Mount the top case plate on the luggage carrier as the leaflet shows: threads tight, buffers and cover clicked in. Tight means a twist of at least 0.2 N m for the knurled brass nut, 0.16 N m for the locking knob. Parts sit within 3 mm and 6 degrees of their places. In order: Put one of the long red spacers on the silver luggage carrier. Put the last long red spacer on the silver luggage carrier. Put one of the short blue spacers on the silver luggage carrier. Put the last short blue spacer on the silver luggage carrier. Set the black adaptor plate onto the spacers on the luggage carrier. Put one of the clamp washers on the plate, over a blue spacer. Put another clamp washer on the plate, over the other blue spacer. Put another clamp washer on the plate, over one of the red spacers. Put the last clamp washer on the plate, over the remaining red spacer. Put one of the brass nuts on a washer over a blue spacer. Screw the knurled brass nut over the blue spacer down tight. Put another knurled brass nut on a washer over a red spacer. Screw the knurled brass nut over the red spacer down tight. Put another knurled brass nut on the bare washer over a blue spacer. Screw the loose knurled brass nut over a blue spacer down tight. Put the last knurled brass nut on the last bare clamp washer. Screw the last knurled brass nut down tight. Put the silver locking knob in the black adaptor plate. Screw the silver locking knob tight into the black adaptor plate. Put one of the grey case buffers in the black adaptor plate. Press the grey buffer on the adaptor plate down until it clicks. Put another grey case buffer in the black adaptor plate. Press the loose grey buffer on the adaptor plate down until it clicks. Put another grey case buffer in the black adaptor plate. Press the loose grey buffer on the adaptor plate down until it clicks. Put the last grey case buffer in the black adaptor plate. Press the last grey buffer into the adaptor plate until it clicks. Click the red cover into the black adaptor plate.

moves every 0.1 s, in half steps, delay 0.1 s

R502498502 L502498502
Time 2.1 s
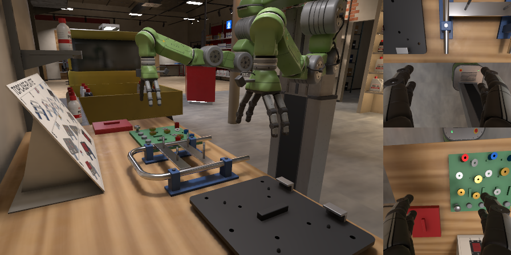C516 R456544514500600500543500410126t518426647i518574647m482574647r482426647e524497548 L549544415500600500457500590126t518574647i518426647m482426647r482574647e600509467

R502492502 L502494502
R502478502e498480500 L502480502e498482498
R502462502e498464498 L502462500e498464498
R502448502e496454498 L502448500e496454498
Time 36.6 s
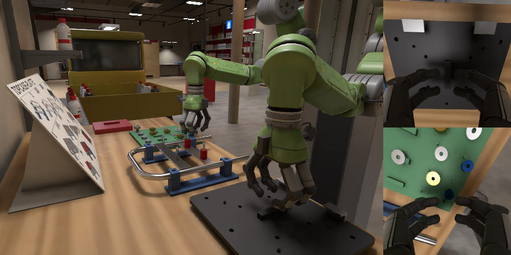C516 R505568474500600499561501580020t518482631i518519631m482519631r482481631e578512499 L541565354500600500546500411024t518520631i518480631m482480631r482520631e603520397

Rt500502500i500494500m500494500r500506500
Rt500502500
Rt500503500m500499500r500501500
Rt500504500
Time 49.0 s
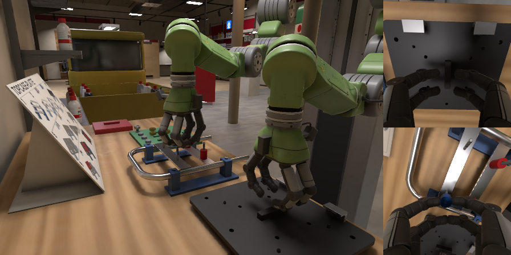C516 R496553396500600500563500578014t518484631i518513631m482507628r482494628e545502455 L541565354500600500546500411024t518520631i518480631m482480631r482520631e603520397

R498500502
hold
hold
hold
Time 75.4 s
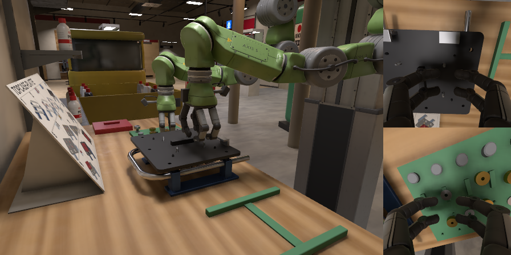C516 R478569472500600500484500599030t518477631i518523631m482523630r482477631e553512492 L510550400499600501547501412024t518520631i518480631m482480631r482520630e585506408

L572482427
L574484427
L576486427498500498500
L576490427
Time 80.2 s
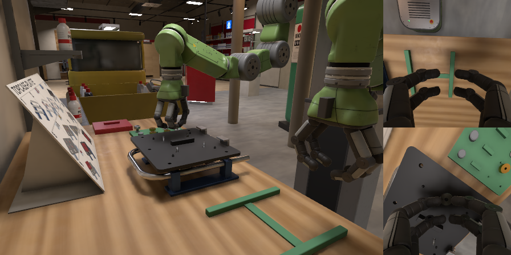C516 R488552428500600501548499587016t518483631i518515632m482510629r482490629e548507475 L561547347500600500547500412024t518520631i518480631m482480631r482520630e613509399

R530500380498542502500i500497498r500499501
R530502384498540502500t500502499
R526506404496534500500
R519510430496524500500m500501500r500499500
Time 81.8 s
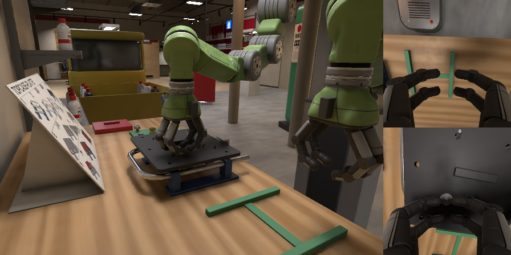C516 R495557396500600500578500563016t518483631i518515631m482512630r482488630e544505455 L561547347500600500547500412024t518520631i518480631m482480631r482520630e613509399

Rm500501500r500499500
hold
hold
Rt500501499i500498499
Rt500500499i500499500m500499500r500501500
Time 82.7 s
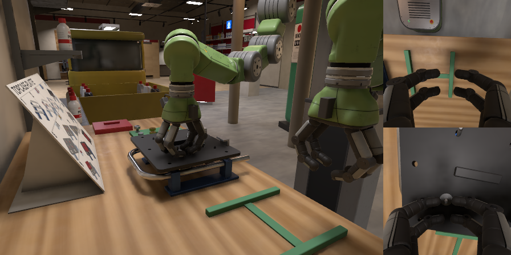C516 R495559396500600500578500563020t518481631i518517631m482513630r482487630e544506455 L561547347500600500547500412024t518520631i518480631m482480631r482520630e613509399

Ri500507499m500509500r500491500
hold
Rr500496500
Rt500501500m500502501
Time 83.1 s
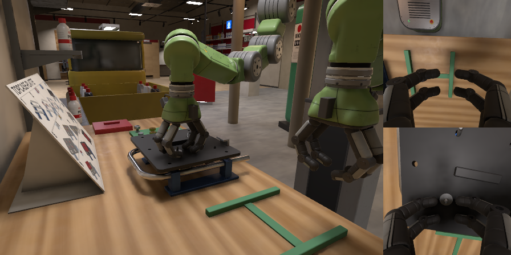C516 R495559396500600500578500563031t518476631i518523631m482522630r482478630e544506455 L561547347500600500547500412024t518520631i518480631m482480631r482520630e613509399

hold
hold
R499484506500504500500
R499460514500508500500
R492456541498532500500
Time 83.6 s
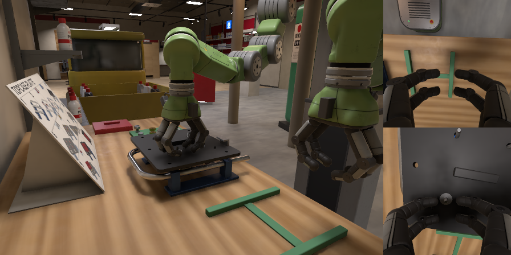C516 R495556396499600500579500562030t518477631i518523631m482523631r482477630e544506455 L561547347500600500547500412024t518520631i518480631m482480631r482520630e613509399

R486474581498568500500
R479492608500596498500
R478500618500604498500
R476502620502606498500
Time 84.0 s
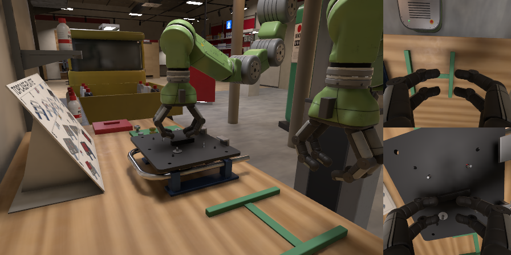C516 R492552413499600499599501515030t518477631i518524631m482523631r482477630e545509464 L561547347500600500547500412024t518520631i518480631m482480631r482520630e613508399

R476502618502606498500
R476500616502606498500
R478502616502606498500
R476504616502606498500
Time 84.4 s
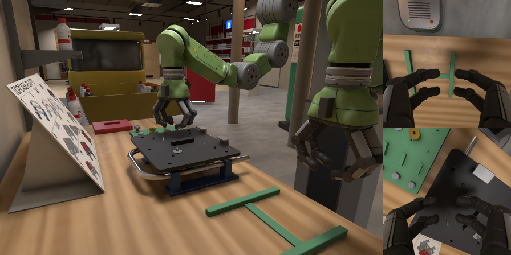C516 R487552440499600499576500435030t518477631i518523631m482523631r482477630e548516479 L561547347500600500547500412024t518520631i518480631m482480631r482520630e613509399

R477510614502604498500
R479516610502602498500
R479522606502598500500
R480524605502596500500
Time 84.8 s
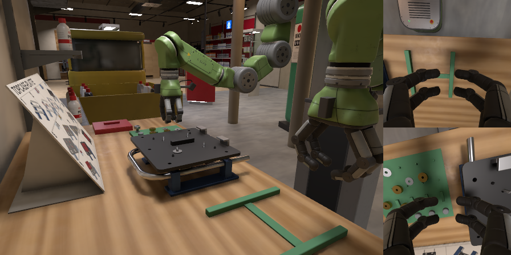C516 R482555463500600499513499401030t518477631i518523631m482523631r482477630e549521488 L561547347500600500547500412024t518520631i518480631m482480631r482520630e613509399

R482526601500592500500
R482528597500592500500
R483528595502590500500
R481528595502590500500
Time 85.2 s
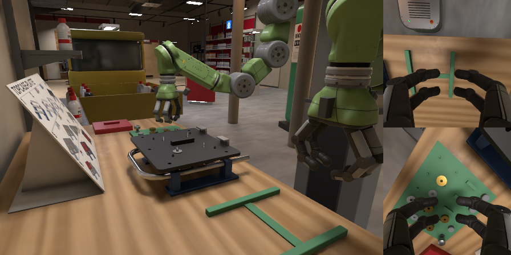C516 R478561483500600499448499414030t518477631i518523631m482523631r482477630e549526495 L561547347500600500547500412024t518520631i518480631m482480631r482520630e613509399

R480528597500590500500
R483528595500592500500
R483528595502592500500
R485526587502580500500
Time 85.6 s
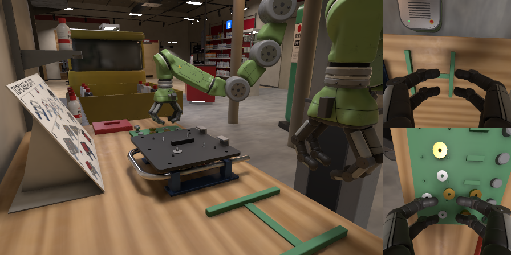C516 R474567503500600499406500465030t518477631i518523631m482523631r482477630e547530501 L561547347500600500547500412024t518520631i518480631m482480631r482520630e613509399

R487520575502560500500
R493514552502538502500
R498504522
hold
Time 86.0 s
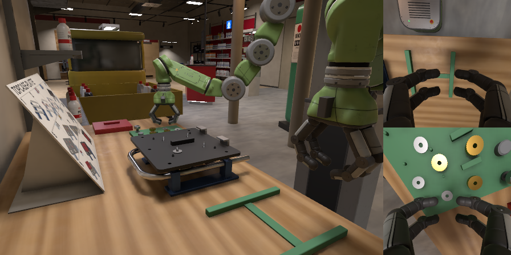C516 R472571514500600500400500495030t518477631i518523631m482523631r482477630e545530505 L561547347500600500547500412024t518520631i518480631m482480631r482520630e613509399

R502496498500500500500
hold
hold
R502512500
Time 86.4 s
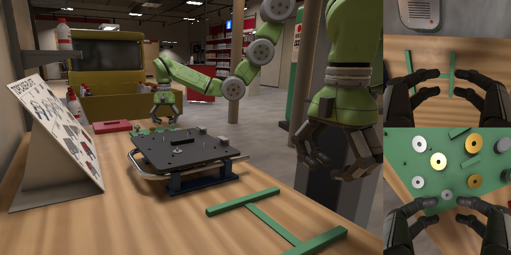C516 R472571514500600500400500495030t518477631i518523631m482523631r482477630e545530505 L561547347500600500547500412024t518520631i518480631m482480631r482520630e613509399

R502524500
R502526500
R502522500
R502512498
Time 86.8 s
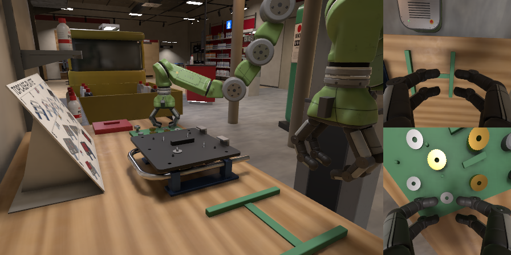C516 R472575514500600500400500495030t518477631i518523631m482523631r482477630e546530505 L561547347500600500547500412024t518520631i518480631m482480631r482520630e613509399

hold
R502500500t500499500
hold
Rt500503500i500497500m500497499r500502500
R502500500t500505500i500495500m500495499r500504500
hold
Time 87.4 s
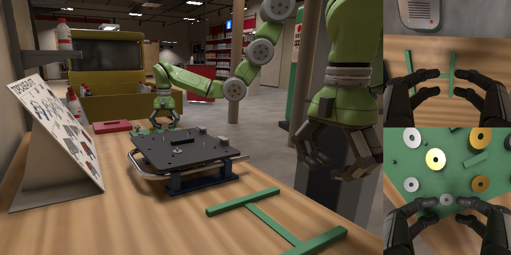C516 R472576514500600500400500495025t518480630i518521630m482521630r482479630e546531505 L561547347500600500547500412024t518520631i518480631m482480631r482520630e613509399

Rt500503500i500496500m500495500r500504500
Ri500496501m500496501r500504501
Rt500502501i500496501m500496501r500504501
Rt500498500i500500501m500500501r500501500
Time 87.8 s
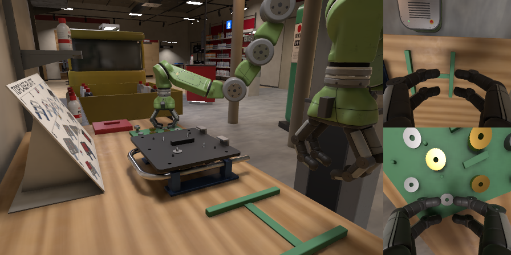C516 R472576514500600500400500495019t518483631i518517631m482516631r482483631e546531505 L561547347500600500547500412024t518520631i518480631m482480631r482520630e613509399

Rt500500499i500497498m500498498r500502499
R502498498t500502498i500495497m500496497r500503497
R503482488500498500500r500503498
R505462474t500504499i500494498m500496499r500504499
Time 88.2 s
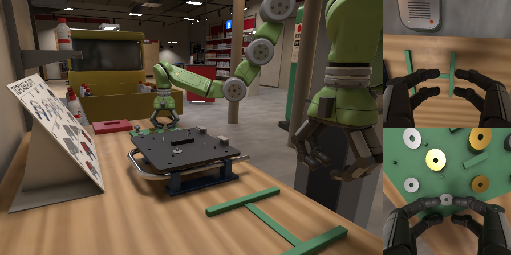C516 R472576514500600500400500495018t518482630i518516630m482513629r482486629e546531505 L561547347500600500547500412024t518520631i518480631m482480631r482520630e613509399

R507452446500496500500t500505498i500493498m500496499r500504499
R510452421500494500500t500506498i500492497m500496499r500504499
R511452407500492500500t500507497i500490496m500496498r500505498
R511454405500492500500t500508497m500496499
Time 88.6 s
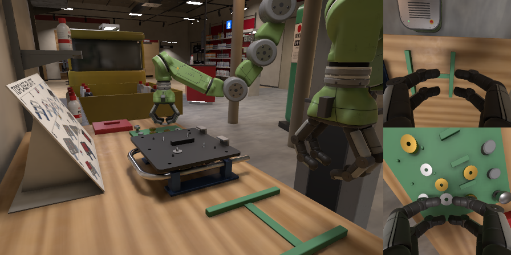C516 R473567501500600500400500491018t518482631i518516631m482509628r482490628e546530501 L561547347500600500547500412024t518520631i518480631m482480631r482520630e613509399

R509454404500494500500
R511456405498494498500t500506497i500491496m500500501r500500501
R512458403498492498500t500505497i500492496m500502501r500498501
R512462399498492500500t500504498i500494497m500503502r500497502
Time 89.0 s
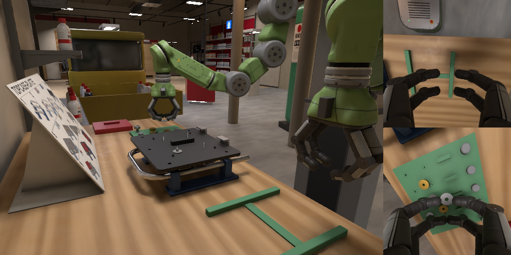C516 R475558481500600500401500486018t518483631i518516631m482507627r482492627e545524495 L561547347500600500547500412024t518520631i518480631m482480631r482520630e613509399

R511470391500492502500t500503498i500495498m500503502r500497502e492466459 Le498502498
R511478387500492500500m500503501r500497501
R512486383498492500500i500496498m500503501r500497501
R514494381498494500500t500502499
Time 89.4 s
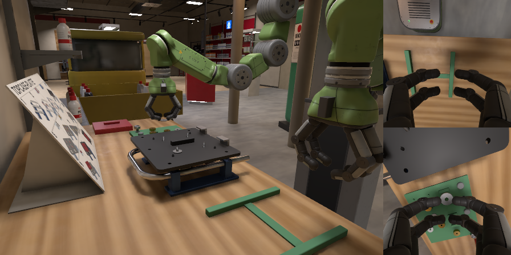C516 R477552454500600501402500479018t518483631i518517631m482510629r482488629e543516483 L561547347500600500547500412024t518520631i518480631m482480631r482520630e613509399

R514496381498492502500
R513500385498492502500
R511504405t500503498i500495498m500499500r500501500
R509508429498496500500t500504498
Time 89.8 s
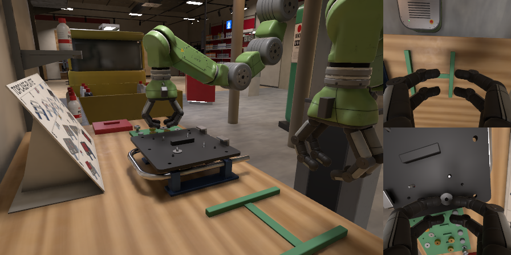C516 R479553431500600501403500475018t518483631i518516631m482511630r482487630e539515471 L561547347500600500547500412024t518520631i518480631m482480631r482520630e613509399

R504506462i500494498
R501502490m500499499r500502499
Ri500494497
R502498504498500502500r500501500
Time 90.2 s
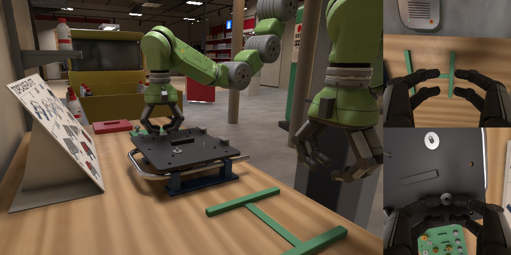C516 R479554425500600501404501474018t518483631i518517632m482510629r482488629e539514469 L561547347500600500547500412024t518520631i518480631m482480631r482520630e613509399

Rt500503498r500499500
Ri500495497
Ri500495498m500501501
R502502502
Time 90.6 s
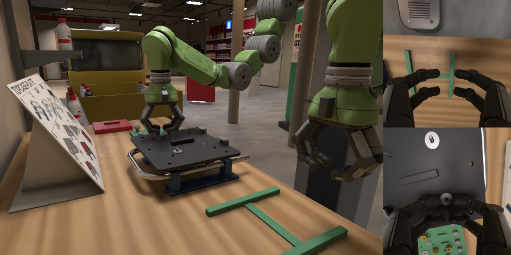C516 R479554425500600500404500474018t518483631i518516631m482510629r482488629e539515469 L561547347500600500547500412024t518520631i518480631m482480631r482520630e613509399

R502506504m500500501
R502510504i500494497r500501500
R502514502m500499499
R502516502
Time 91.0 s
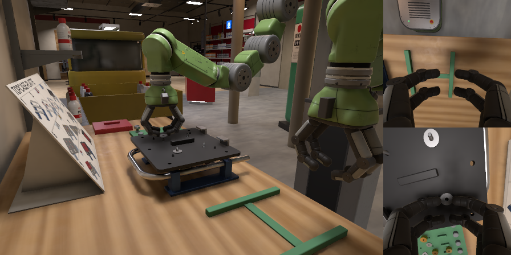C516 R479556426500600500404500474018t518483631i518516632m482510630r482489629e539516469 L561547347500600500547500412024t518520631i518480631m482480631r482520630e613509399

R502518502i500495497
R502512502m500501500r500499500
hold
Ri500495498
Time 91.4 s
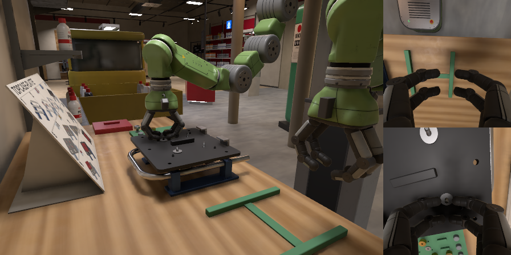C516 R479559426500600500404500474018t518483631i518516631m482510629r482488629e540517470 L561547347500600500547500412024t518520631i518480631m482480631r482520630e613509399

Rt500504498m500499500r500501500
Rt500503499r500501500
Rt500501499i500498499m500499500
Rt500499500i500501500m500501500r500499500
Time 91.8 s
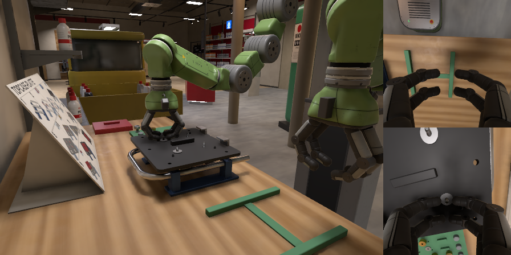C516 R479559426500600500404500474018t518483631i518516631m482510629r482489629e540517470 L561547347500600500547500412024t518520631i518480631m482480631r482520630e613509399

Rt500498500m500503500r500498500
Rt500497500i500503500m500504500r500497500
Rt500495500i500505500m500509501r500493501
Ri500506499m500510501r500491501
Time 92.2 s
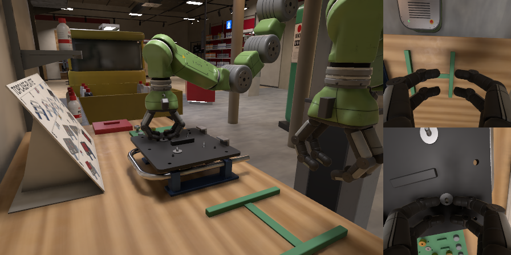C516 R479559426500600500404500474024t518479631i518519631m482514629r482486629e540517470 L561547347500600500547500412024t518520631i518480631m482480631r482520630e613509399

Rr500492501
Rm500505501
Ri500501500
hold
